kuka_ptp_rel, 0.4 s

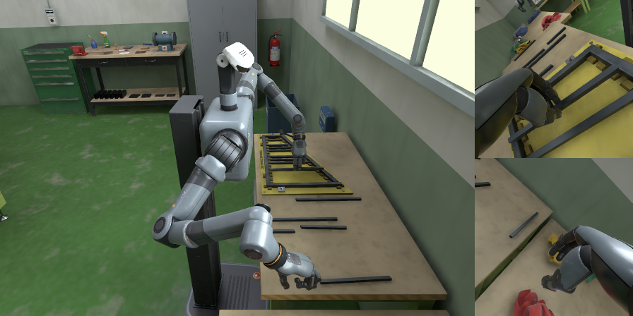R joints -37 35 54 133 78 -83 -22, 300 -518 177, 5 1 -100, 98 18 5, 41, tips 17 18 124, 26 76 125, 6 76 125, -13 41 66. L joints 4 107 -33 133 132 -36 -80, 336 272 57, 2 -6 -100, -8 100 -6, 6, tips 16 -37 123, 25 -59 124, 6 -59 124, -13 -42 57. Torso joints 707. Base. Camera 231 -1091 909, -12 85 -51, 99 12 -4

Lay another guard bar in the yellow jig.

R: PTP_REL {A1 0.01, A2 0.00, A3 0.01, A4 -0.06, A5 0.03, A6 0.00, A7 -0.06}
R: GRIP(41.5)
L: PTP_REL {A1 -0.86, A2 -1.21, A3 -0.96, A4 -0.24, A5 -1.66, A6 0.89, A7 -0.45}
L: GRIP(0.0)
